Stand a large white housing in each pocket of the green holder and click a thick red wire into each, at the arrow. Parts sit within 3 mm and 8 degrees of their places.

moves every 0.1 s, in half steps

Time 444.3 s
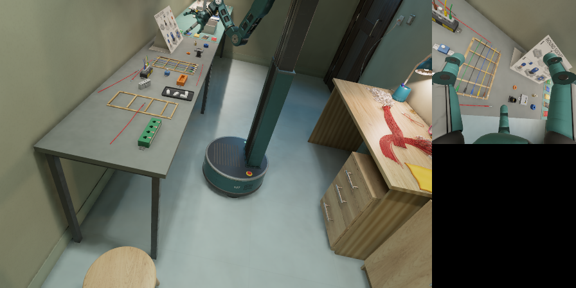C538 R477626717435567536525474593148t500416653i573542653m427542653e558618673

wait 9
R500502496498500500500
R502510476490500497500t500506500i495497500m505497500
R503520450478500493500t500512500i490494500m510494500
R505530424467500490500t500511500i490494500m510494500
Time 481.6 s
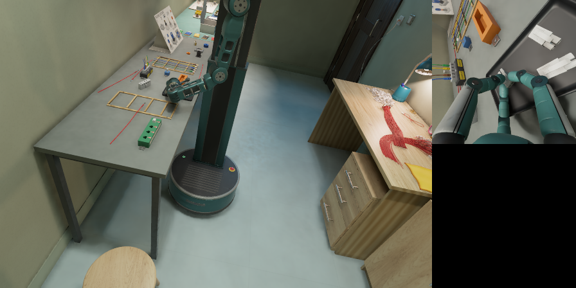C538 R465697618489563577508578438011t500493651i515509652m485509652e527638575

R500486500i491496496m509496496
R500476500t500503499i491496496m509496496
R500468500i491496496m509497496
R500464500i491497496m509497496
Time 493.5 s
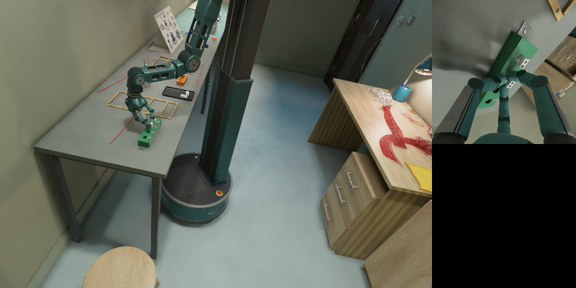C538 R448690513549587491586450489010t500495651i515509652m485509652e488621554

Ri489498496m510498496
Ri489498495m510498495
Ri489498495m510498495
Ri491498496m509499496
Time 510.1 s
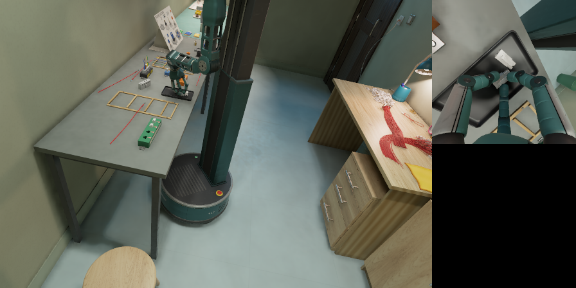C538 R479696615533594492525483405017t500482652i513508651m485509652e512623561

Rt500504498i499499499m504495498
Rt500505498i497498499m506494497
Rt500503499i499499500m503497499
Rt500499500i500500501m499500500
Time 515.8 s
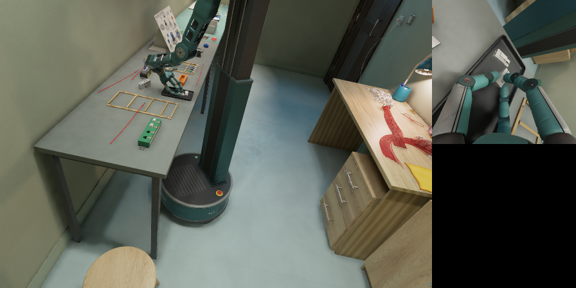C538 R476696616575563480507462408013t500481652i506504653m484509653e482619582

Rt500507497i494497495m508495496
Rt500505498i496498497m506496497
Ri496497497
R498502500t500506498m507495497
Ri494496497m508495496
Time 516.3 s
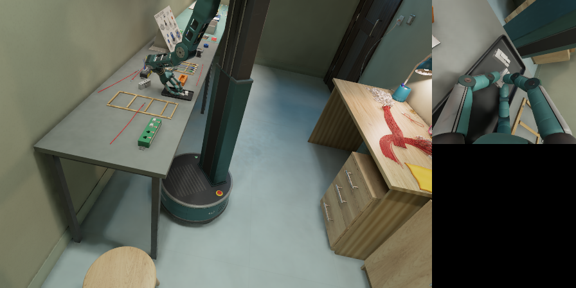C538 R476697616575563480507462408011t500483652i506504651m485509652e481619582

Rt500507497i494496497m508495496
Rm508495496
Rm508495496
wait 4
R500500500
R500494500
R500486500
R500476500t500505498i498498499m507495497
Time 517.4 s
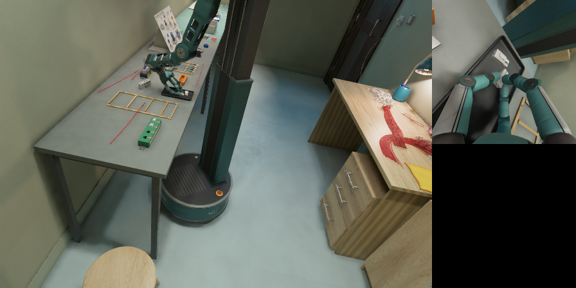C538 R475695616575563480508462408009t500483652i504502651m485509652e482619581

R502470500i501500500m506495497
R502464500i501500500m506495497
R500464500i500499500m506495497
R500478498i499499499m506495497
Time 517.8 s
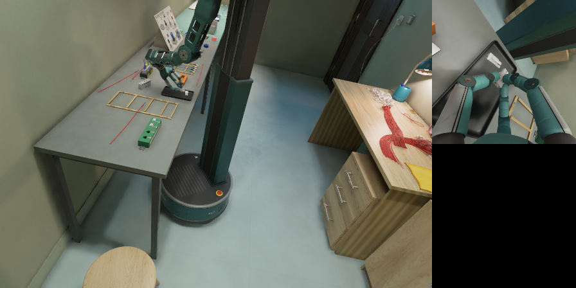C538 R476688616575563480508462408011t500483652i505503651m485509653e486621579

Rm506495497
R500500500498500500500m506495497
Ri500499500m506494497
Ri500499500m506494497
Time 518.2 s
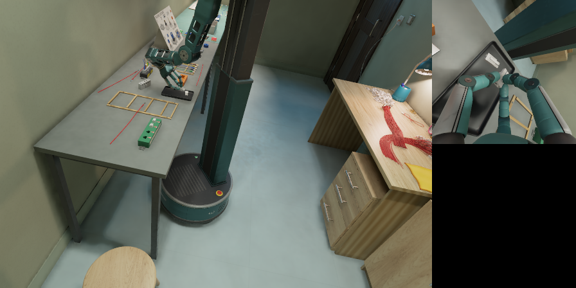C538 R476687616575563479508461408010t500483652i505503651m485509653e486621579

R496498498502500502500i500499500m506494497
R476496492503502512500i500499500m506494497
R453492485507506522500i500499500m506494497
R429486475512512537500i500499500m506494497
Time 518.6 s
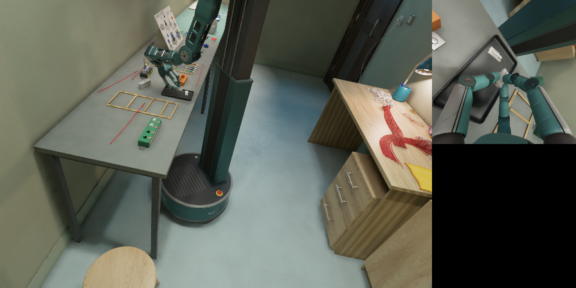C538 R470686615568570480509464407011t500483652i505503651m485509653e487621578

R412484468513514547500t500506497i500499499m506494496
R402484462513516551500m506494496
R401484456509518551500i499499499m507493496
R403484444503518548500t500507497i498498499m508493495
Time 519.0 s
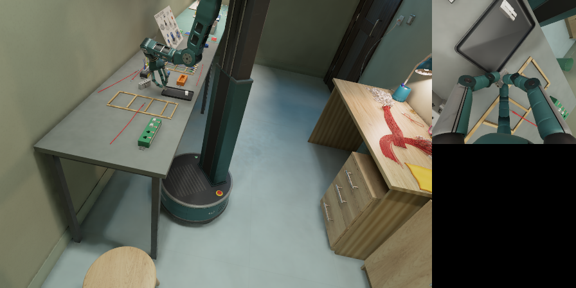C538 R449683606536591482509477403011t500483652i505503651m485509652e490622574

R412486430497518544500i498498499m508492495
R419488421491520540500m508492495
R423488415488522537500i499498500m508492496
R432488407484522533500i499499500m508492496
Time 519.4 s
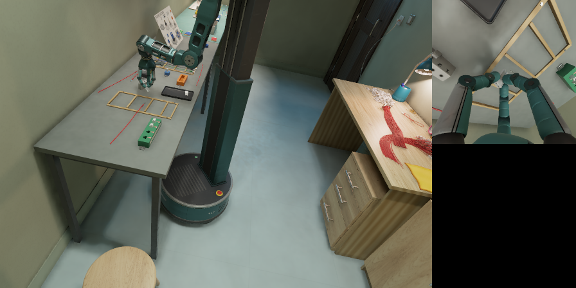C538 R429680590504597475502475403010t500483652i505503651m485509652e492622571

R442488400480522529500i499499500m508492496
R451486397476522527500i499498499m508492495
R455484395472524524500i499498499m508492495
R463480393471526520500i499499499m508492495
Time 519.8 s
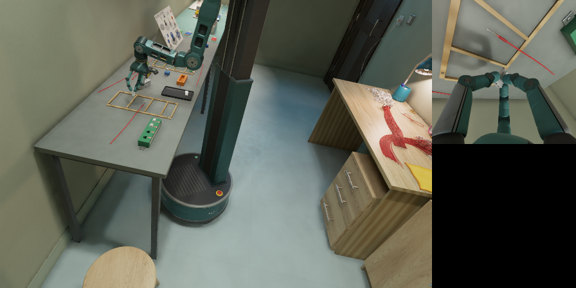C538 R417677567479590461493459409010t500483652i505503651m485509652e494623568

R471478390469526518500i499499499m507492495
R483480387467526512500m507492495
R493480385465528508500m507492495
R505482384464532502500i499499500m507492496
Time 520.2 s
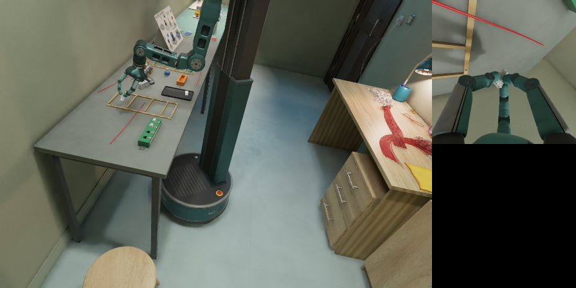C538 R412672542461576448481438424010t500483652i505503651m485509652e497623566

R517484385462532496500m507492496
R531488386461534487500i499499500m507492496
R543492391463534482500m507491495
R559496400465534476500i500499499m507491495
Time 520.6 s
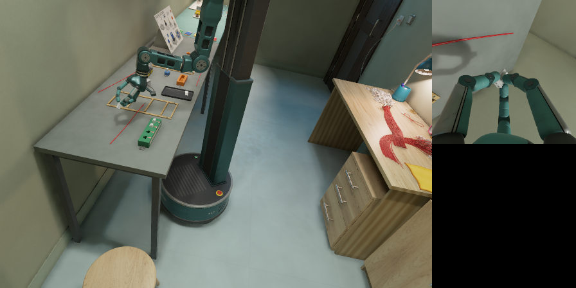C538 R418669517451564440459423451010t500483652i505503651m485509652e501623565

R568498408468534470500i500499499m507492495
R578500417472534464500i500499499m507492496
R587502427476532460500i499499500m507492496
R594504438481530459500i499499500m507492496
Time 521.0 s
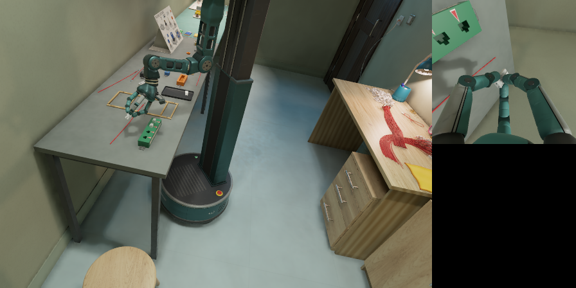C538 R432668500451563440435428478010t500483652i505503651m485509652e505624566

R602504446487530455500i499499500m507492496
R609506457491528451500m507492496
R612508469495524452500m507492496
R615510481503522452500i500499499m507492495
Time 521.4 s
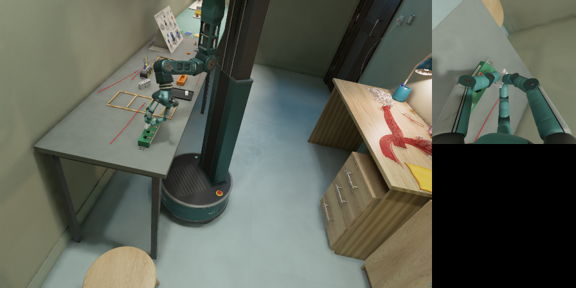C538 R458670489462574445410456503010t500483652i505503651m485509652e508624570

R617510491507520450500i500499499m507491495
R616512503511516453500i500499500m507492496
R612514511515514455500i499499500m507492496
R589514512514510463500i499498500m507492496
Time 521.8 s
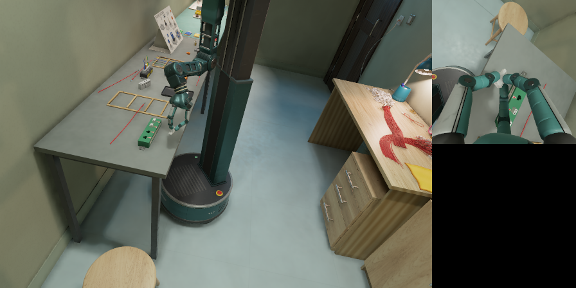C538 R483673489483588456402488514010t500483652i505503651m485509652e509623573

R563512512512506473500i499498499m507492496
R534506508507504484500t500506497i500499499m506493496
Rt500505498i501500500m505494497
Ri501500500m505494497
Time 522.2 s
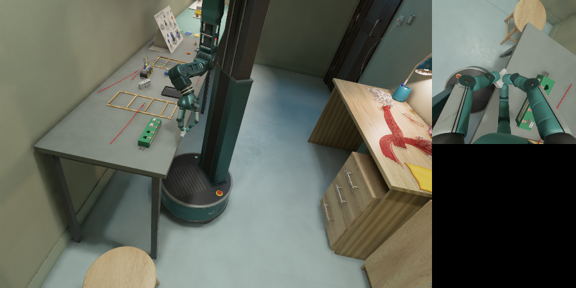C538 R492674491493592462401500517010t500483652i505503651m485509652e509623574

Ri500499500m505494497
Rt500506498i500499500m505494497
Ri500499500m505494497
Ri500499500m505494497 B501500496
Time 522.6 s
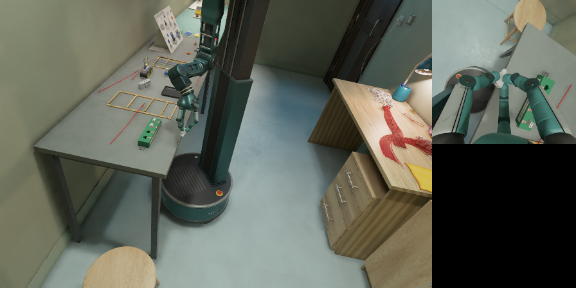C538 R492674491494592461401500517011t500483652i505503651m485509652e509623574

Ri500499500m505494497 B503500485
Ri500499500m505494497 B507500469
Ri500499500m505494497 B511500454
Ri500499500m505494497 B514499442
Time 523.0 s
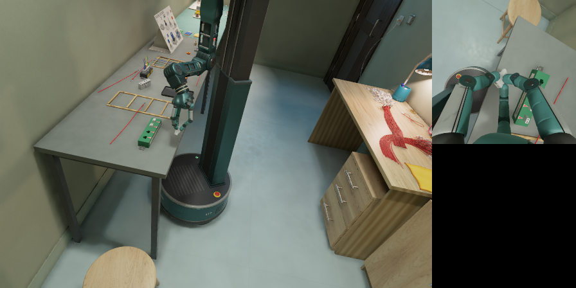C538 R483674492490592462403500525011t500483652i505503651m485509652e507623574

Ri500499500m505494497 B515499433
Ri500499500m505494497 B516499430
R500500502i500499500m505494497 B516499431
Ri500499500m505494497 B515499435
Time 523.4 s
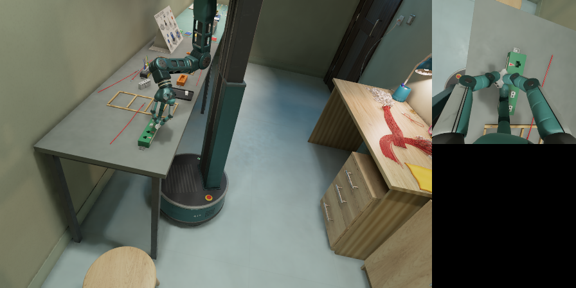C538 R460674500483592465410500544011t500483652i505503652m485509652e500623575

Ri500499500m505494497 B513499444
Ri500499500m505494497 B510499456
Ri500499500m505494497 B507500470
R502500498m505494497 B503500487
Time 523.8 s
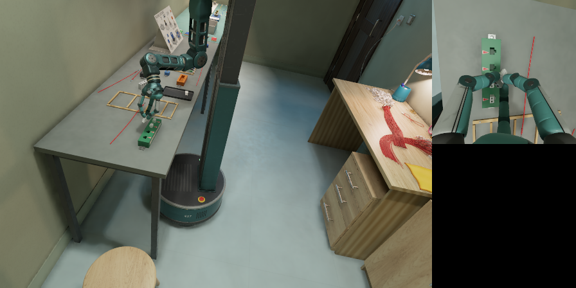C538 R446674508478592467417501556011t500483652i505503652m485509652e496623576

Rm505494497
Rm505494497
Rm505494497
Rm505494497
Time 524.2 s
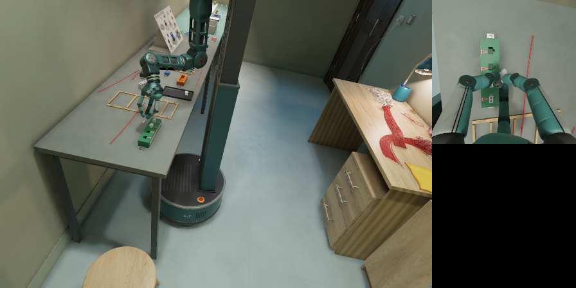C538 R446674508478592468418500557010t500483652i505503652m485509652e496623576

Rm505494497
Rt500506497m505494497
Rm505494497
Rm505494497
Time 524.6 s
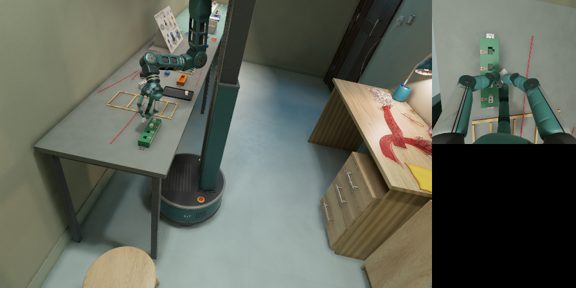C538 R446674507478592468418500557010t500483652i505503652m485509652e496623576

Rm505494497
Rm506494497
R498502498503504492500m506494497
R498506494507510480500m506494497
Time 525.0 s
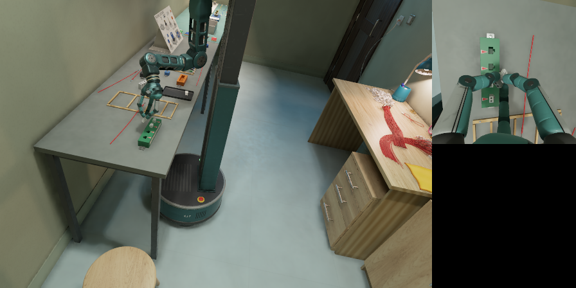C538 R446674507479592468418501557010t500483652i505503652m484509652e495623576

R499510490514518467500m506493497
R497514488519524457500m506493497
R497514488519524455500m506493497
R497516488519524453500m506493497
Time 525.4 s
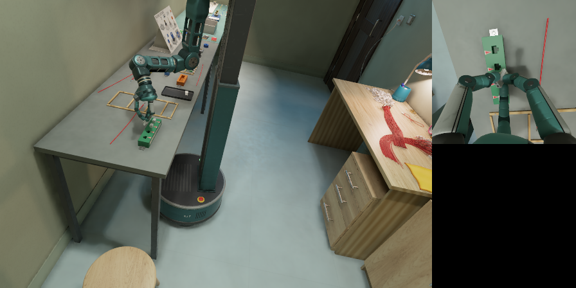C538 R446677505504598481431516571010t500483652i505503652m484509653e485623568

R497516490519526453500m506493497
R497516490517526453500m506493497
R497516490517526455500m506493496
R497516488519526455500m506493496
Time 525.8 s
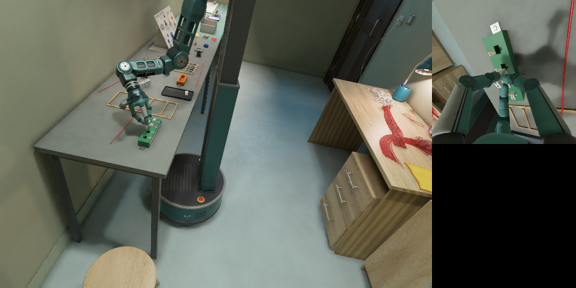C538 R446681504532594490451525583010t500483652i505503652m484509653e472621560

R499514490516520463500m506493496
R498510494512516473500t500505498m506493496
R500506498505510484500m506494497
Rm506494497
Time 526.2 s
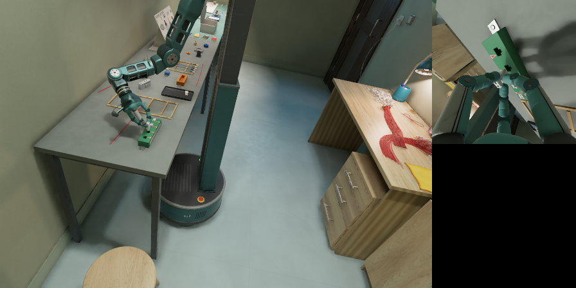C538 R447683502554584493471526592010t500483652i505503652m485509653e463618555

R502500500500500500500m506494497
Rm506493496
Rm506493496
R500504500502500504500m506493496
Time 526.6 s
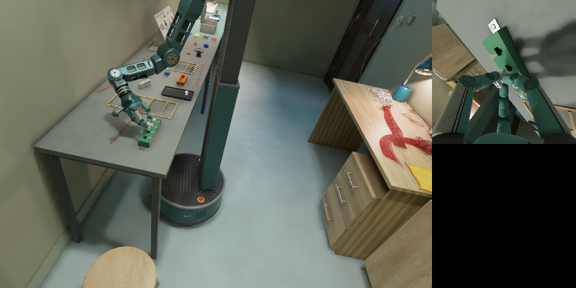C538 R447683502555584493471526592010t500483652i505503652m485509653e463618555

R500510500501498508500m506494497
R500512500501498508500m506494497
R502514500502500506500m506494497
R502516500m506494496
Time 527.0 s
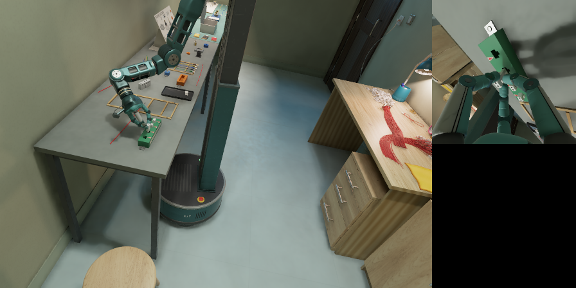C538 R447685502550586495469523592011t500483652i505503652m485509653e465618555

R500516500500500502500m506493496
R498514500m506494496
R500512500m506494497
R500512500m506494497
